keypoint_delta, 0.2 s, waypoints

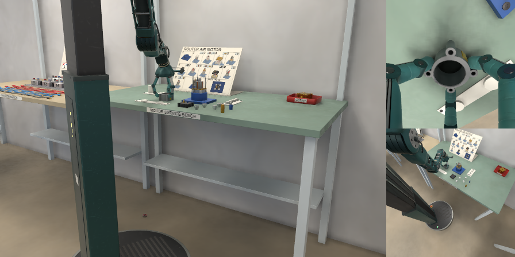R -146 283 1715, 0 100 0, -31 0 -95, 58, tips 0 -36 152, 32 18 152, -34 20 152. Base. Camera 1166, 0 26 96, 100 0 0

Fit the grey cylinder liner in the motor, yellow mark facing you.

R500477501497500484504500514t500512496i482490493m521487492 B500500500
